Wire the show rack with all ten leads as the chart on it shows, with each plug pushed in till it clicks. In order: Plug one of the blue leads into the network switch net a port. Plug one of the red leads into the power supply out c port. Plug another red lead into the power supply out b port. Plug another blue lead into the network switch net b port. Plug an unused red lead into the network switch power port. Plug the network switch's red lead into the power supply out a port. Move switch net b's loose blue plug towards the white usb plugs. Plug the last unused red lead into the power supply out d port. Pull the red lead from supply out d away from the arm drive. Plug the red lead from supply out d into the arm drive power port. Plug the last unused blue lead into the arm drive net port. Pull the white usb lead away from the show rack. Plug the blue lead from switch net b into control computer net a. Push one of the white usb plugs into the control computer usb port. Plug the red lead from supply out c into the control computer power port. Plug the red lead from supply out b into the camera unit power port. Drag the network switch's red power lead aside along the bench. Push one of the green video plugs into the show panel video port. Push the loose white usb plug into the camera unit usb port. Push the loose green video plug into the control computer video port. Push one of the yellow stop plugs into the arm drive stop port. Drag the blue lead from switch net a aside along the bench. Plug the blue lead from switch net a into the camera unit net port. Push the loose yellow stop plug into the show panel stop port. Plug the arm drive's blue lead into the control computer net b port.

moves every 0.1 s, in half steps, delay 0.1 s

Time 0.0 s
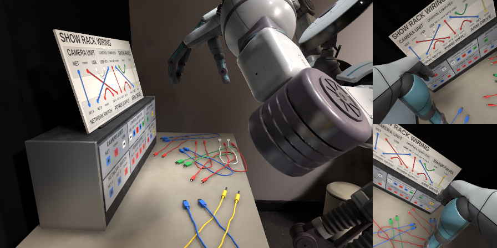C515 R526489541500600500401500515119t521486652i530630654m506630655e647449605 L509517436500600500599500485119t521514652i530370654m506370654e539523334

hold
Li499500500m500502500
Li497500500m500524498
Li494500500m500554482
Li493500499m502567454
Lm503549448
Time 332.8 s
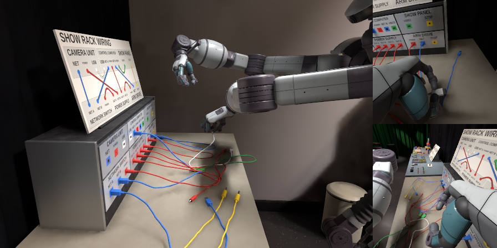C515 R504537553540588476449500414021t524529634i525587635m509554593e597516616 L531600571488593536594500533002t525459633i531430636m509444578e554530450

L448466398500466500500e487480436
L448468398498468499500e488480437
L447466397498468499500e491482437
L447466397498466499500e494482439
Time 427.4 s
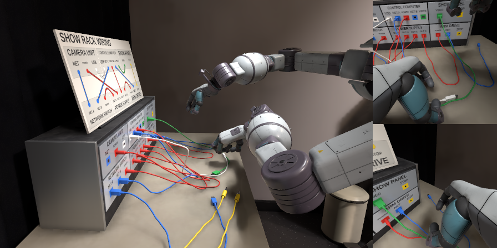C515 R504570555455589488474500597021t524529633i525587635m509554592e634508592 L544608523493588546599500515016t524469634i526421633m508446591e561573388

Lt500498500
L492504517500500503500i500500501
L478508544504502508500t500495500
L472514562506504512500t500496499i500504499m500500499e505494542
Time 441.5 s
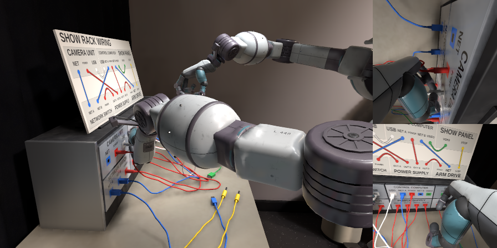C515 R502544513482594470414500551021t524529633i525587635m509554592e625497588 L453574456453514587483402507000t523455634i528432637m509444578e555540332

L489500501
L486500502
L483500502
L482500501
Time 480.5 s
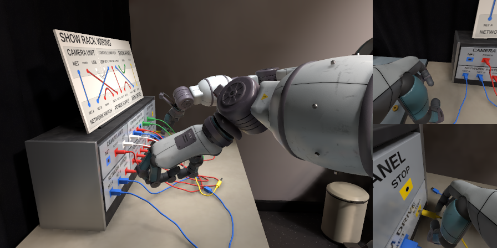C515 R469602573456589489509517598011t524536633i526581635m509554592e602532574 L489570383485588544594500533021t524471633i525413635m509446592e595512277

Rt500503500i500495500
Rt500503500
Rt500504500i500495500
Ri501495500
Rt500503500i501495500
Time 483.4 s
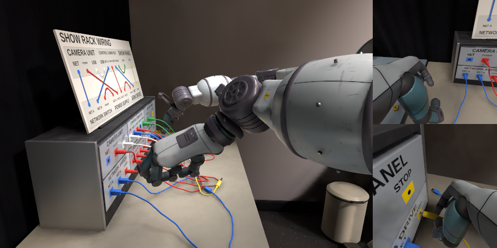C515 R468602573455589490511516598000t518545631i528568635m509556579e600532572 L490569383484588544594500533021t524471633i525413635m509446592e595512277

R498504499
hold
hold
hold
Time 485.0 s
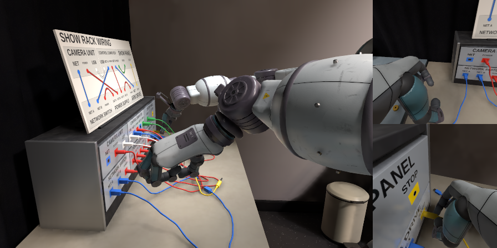C515 R466602573456589490510517598000t518545632i528568635m509556579e599533571 L490569383484588544594500533021t524471633i525413635m509446592e595512277

R487506497
R487506497
R487506494
R485506493
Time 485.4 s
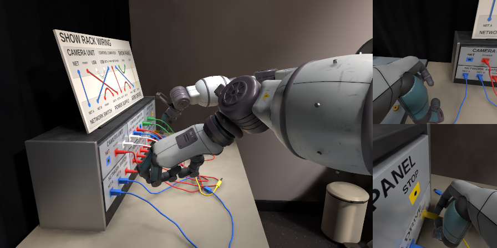C515 R466602573455589490510516598000t518545632i528568635m509556579e598533570 L490569383484588544594500533021t524471633i525413635m509446592e595512277

R486506492
R486502492
hold
R486500492
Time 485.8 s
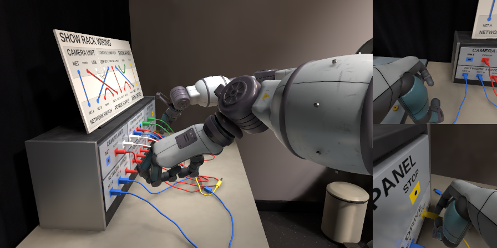C515 R466602573455589490511516598000t518545632i528568635m509556579e598533570 L490569383484588544594500533021t524471633i525413635m509446592e595512277

R485498493
R485496493
R485496496
hold
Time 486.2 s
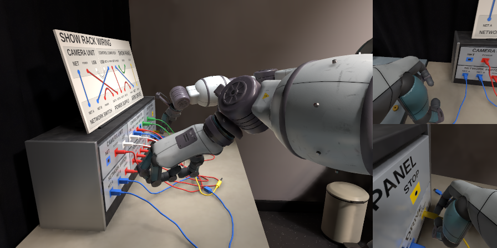C515 R466602573456589490511517598000t518545632i527568635m509556579e598533570 L490569383484588544594500533021t524471633i525413635m509446592e595512277

R484498498
hold
R484500498
hold
R485502496
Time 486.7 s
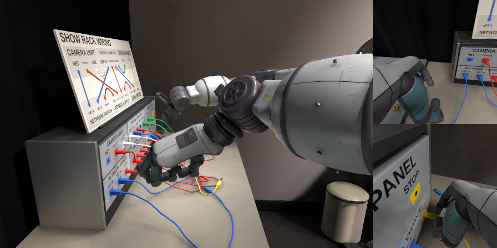C515 R466602573455589490511517598000t518545632i528568635m509556579e598533570 L490569383484588544594500533021t524471633i525413635m509446592e595512277

hold
hold
R497504500500500500500
hold
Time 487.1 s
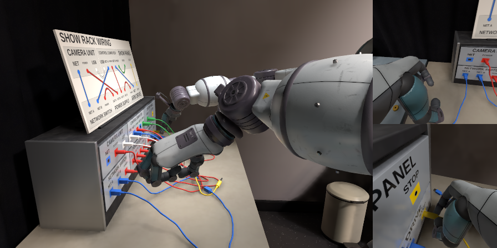C515 R466602573455589490511516598000t519545632i528568635m509556579e599533571 L490570383484588544594500533021t524471633i525413635m509446592e595512277

hold
hold
R500502500500500500500
hold
hold
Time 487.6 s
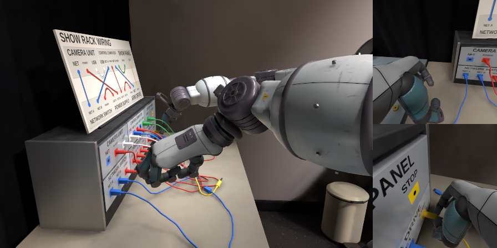C515 R466602573455589490511516598000t519545632i528568635m509556579e599533571 L489570383485588544594500533021t524471633i525413635m509446592e595512276

hold
hold
Rt508523488i504479486m500499501 L505506509t500497500i500503500
Rt507512494i502491493m500499506 L513512523t500495500i501505500
Rt505499500i499505499m500500507 L526524541
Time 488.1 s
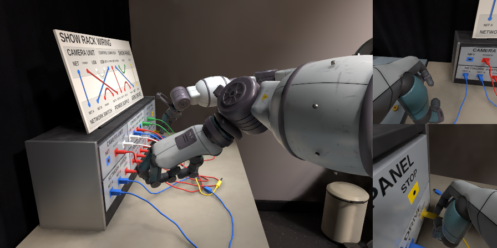C515 R466602573455589490511516598000t519545632i528568635m509556579e599533571 L490570383485588544594500533020t524470633i525413635m509446592e594512277

R499500502t505494501i498510500m500498510 L536536557i501504500
Rt505494501i498510501m500499509 L548550574i500502500e467518525
R496500502t505498502i499505502 L555556585t500499500e460520532
R493500499498498499500t503497501i499503501 L560560591498502499500t500501499i500502499e451528545
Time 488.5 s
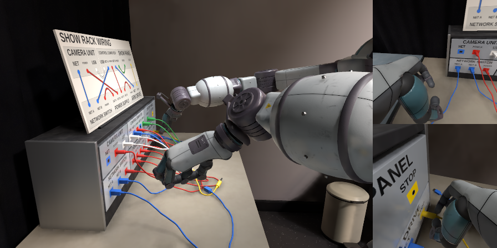C515 R466602573455589490511516598006t523539633i526576635m509554590e599533571 L498577395484588544594500533013t524466633i526419635m509446592e590515280

R494496498500496497500t502497500i500502500 L559560593494506498500t500495498i501507498m500500497e446532552
R505488497 L559558593491508498500t500501500i500500501m500500501e442532561
R528488494t499500500i500500499 L562562593490510497500t500496499i500503499m500500499e441532565
R557470486t498498500i499503500 L561558594490510497500t500501501i499496501m500500502e440532572
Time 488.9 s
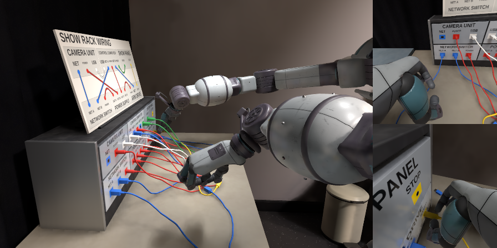C515 R466601573456589489509516598011t526536633i526580635m509554593e599533571 L511590414487590542595500530009t524463632i527423634m509446591e578522291

R578458473t498495500i499506500 L560560591490510497500e442536579
R579454443t499493500i499507500 L555568582490510497500t500502501e449540577
R565456411 L543570568491508498500e460540570
R542464386 L526558538496506499500e478530544
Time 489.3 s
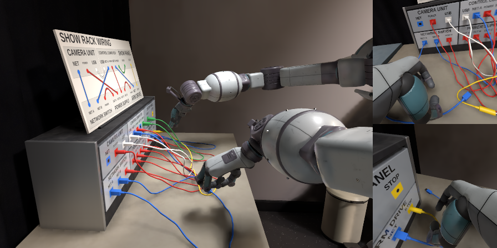C515 R480593567455589490510516598017t524532633i525585635m509554593e610529579 L524604434492593536597500523011t524464633i526419635m509446593e566530307

R526468377500496497500i500501500 L509538515
R519472377500482497500e476492486 L500520500
R518472381501464498500e489488494 L500508500
R518474394504442501500e509488507 L500502500498500499500
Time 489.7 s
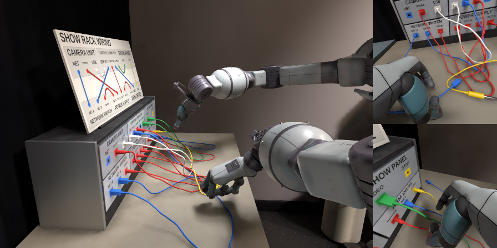C515 R487586541456589488504516599021t524529634i525587635m509554593e607528578 L527613439493594534598500520012t524465633i526419635m509446593e563535313

R513474406506424502500e526488518
R511476412505416504500e533486523
R511476409503414505500
R512478407502416507500
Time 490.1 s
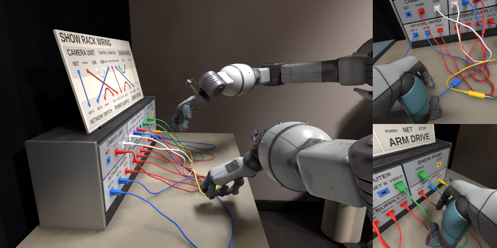C515 R490580520466589472456511589021t524529634i525587635m509554593e611525581 L527613439493594533598500520012t524465633i526419635m509446593e563535314

R509474408501416508500e518492509
R510476411499416507500e509490505
R510476411498416509500e496486499
R508480412498420509500
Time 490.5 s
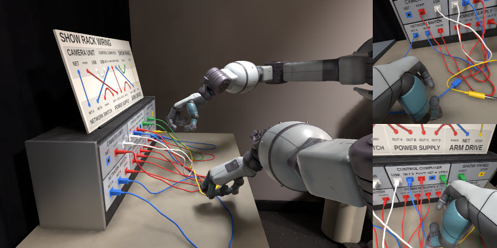C515 R493576499485590458412507547021t524529634i525587635m509554593e614523583 L527613439493594533598500520012t524465633i526419635m509446593e563534314

R506476415497424508500
R503476426495434506500
R503482436495444506500
R502488453496462505500
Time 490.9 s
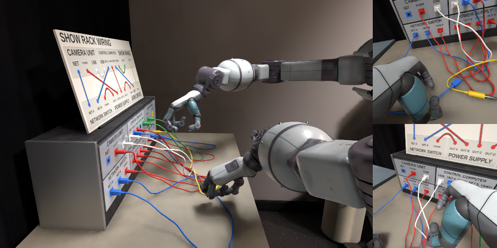C515 R496571481506589455400503494021t524529634i525587635m509554593e609522580 L527613439493594533598500520012t524465633i526419635m509446593e563535314

R502492468496478502500
R502496484497490500500
hold
hold
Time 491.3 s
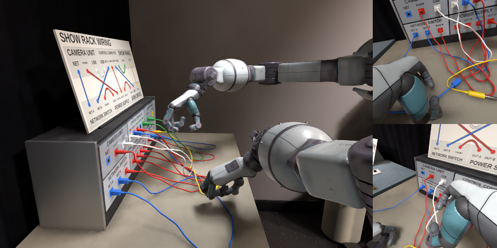C515 R497569474513588455404501474021t524529634i525587635m509554593e604524577 L527613439493594533598500520012t524465633i526419635m509446593e563535314

hold
hold
hold
R498500499
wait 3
L500506500
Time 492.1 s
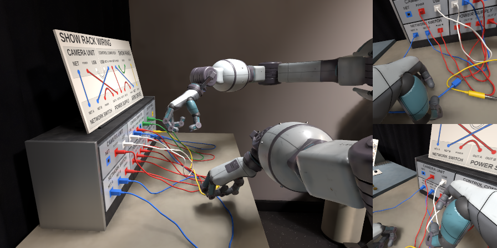C515 R497569473513588454403501474021t524529634i525587635m509554593e604524577 L527613439493594533598500520012t524465633i526419635m509446593e563535314

L503514500
L503522500
L501526498502500501500
L501522498
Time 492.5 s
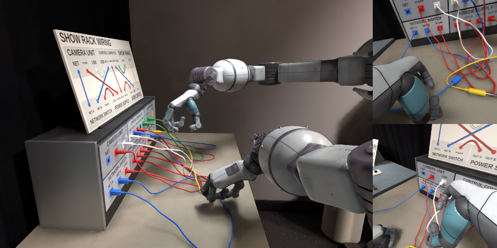C515 R497569473513588454403501474021t524529634i525587635m509554593e604524577 L527618439493594534598500520012t524465633i526419635m509446593e564538314

L500514497
R500500500 L500506500
Le498494503
hold
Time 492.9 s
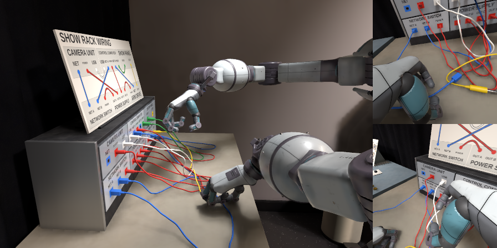C515 R497569473513588454403501474021t524529634i525587635m509554593e604524577 L527620438493594534598500520012t524465633i526419635m509446593e564539314

hold
hold
L498500499
hold
L497500498
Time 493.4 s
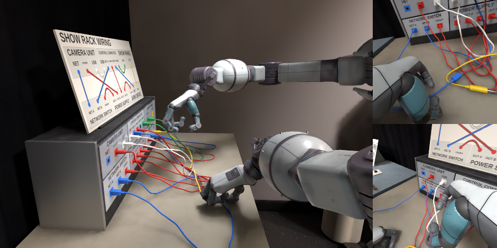C515 R497570473513588454403501474021t524529634i525587635m509554593e604524577 L527620438493594534598500520012t524465633i526419635m509446593e564538314

hold
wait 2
L502502501
L503506502
L503508502498500499500
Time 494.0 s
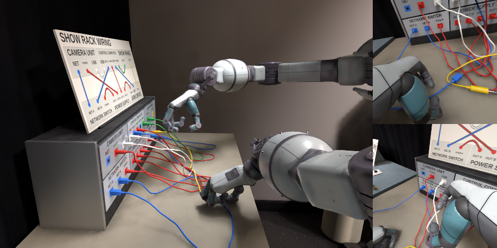C515 R497570473513588454403501474021t524529634i525587635m509554593e604524577 L527620438493594534598500520012t524464633i526419635m509446593e564538314

L500500500500500500500
L500500500500500500500
hold
hold
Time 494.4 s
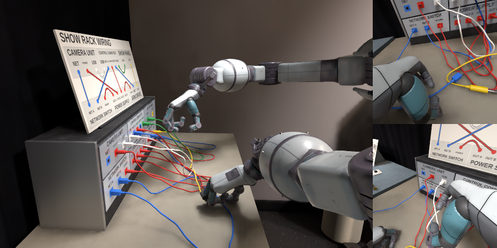C515 R497570473513588454403501474021t524529634i525587635m509554593e604524577 L527620438493594534598500520011t524464633i526419635m509446593e564539314

hold
Lt499501501
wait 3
Lt500497500i501504500
Lt500496500
Li501505500
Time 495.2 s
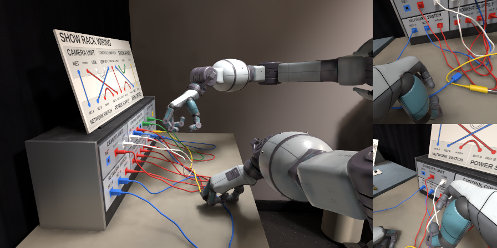C515 R497569473513588454403501474021t524529634i525587635m509554593e604524577 L527620438493594534598500520009t524463633i526421635m509446593e564539314

Li500505500
Li500505500
Lt499498500i500505500
Lt500497500i501505500
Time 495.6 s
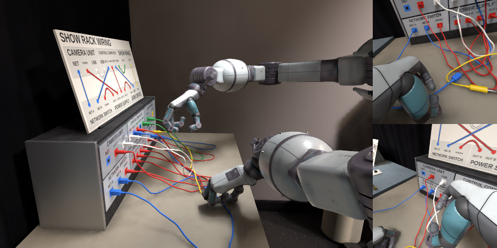C515 R497569473513588454403501474021t524529634i525587635m509554593e604524577 L527620438493594534598500520003t525460633i527427635m509446593e564539314

Lt500496500i501505500
Li501505500
Lt499496500i500504500
Lt500496500i500503500
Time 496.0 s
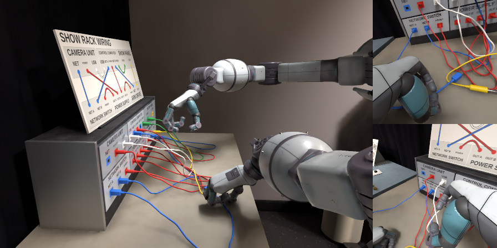C515 R497569473513588454403501474021t524529634i525587635m509554593e604524577 L527620438493594534598500520000t524456633i528433635m509446593e564539314

L500502500
Lt500496500i501503499
Li501504499
Lt500496500
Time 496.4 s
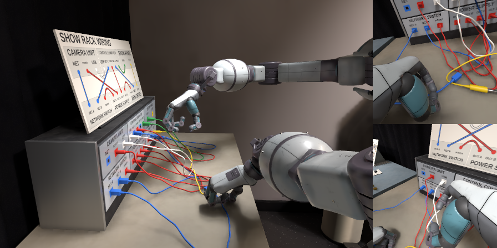C515 R497569473513588454403501474021t524529634i525587635m509554593e604524577 L527620438493594534598500520000t524453633i528435636m509446593e564539314

Lt500499500i500501499
Lt501494497i501506496m500500498
L498500499t501489494i502511493m500501496
L499492494t502486493i503514492
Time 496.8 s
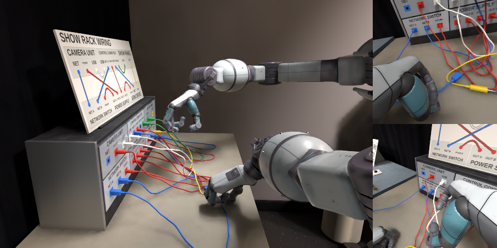C515 R497570473513588454403501474021t524529634i525587635m509554593e604524577 L527620438493594534598500520000t525452633i529435636m509446591e564539314

L500480487t501487493i502513492m500500496
L500470477t501491495i501509494m500500496
L500472467t501492496i502508495m500500496
L502482458t501494497i502507496m500500496e520476462
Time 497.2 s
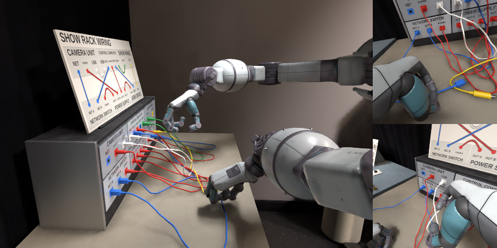C515 R497570473513588454403501474021t524529634i525587635m509554593e604524577 L527615435493594534598500520000t524452633i528435636m509446587e565537311

L502490453i501507496m500500496
L500496452m500500496
L500500452m500500496
L503500451m500499497e531488461
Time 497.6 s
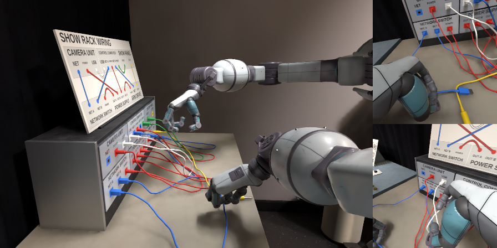C515 R497570473513588454403501474021t524529634i525587635m509554593e604524577 L528613425493594534598500520000t524452633i528435636m509446582e571533302

L503500451e531484461
L500502452m500498499
L500512454498500499500
L502520458
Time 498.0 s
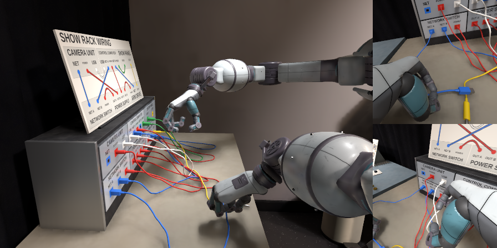C515 R497570473513588454403501474021t524529634i525587635m509554593e604524577 L528614413493594533598500520000t524452633i528435636m509444579e580531291

L502524471
L501522483
L501514493
hold
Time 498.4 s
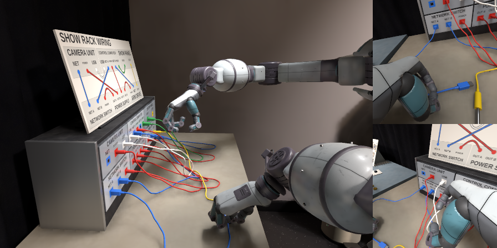C515 R497569473513588454403501474021t524529634i525587635m509554593e604524577 L528618409493594533598500520000t524452633i528435636m509444579e583532288

hold
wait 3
L500500503
hold
hold
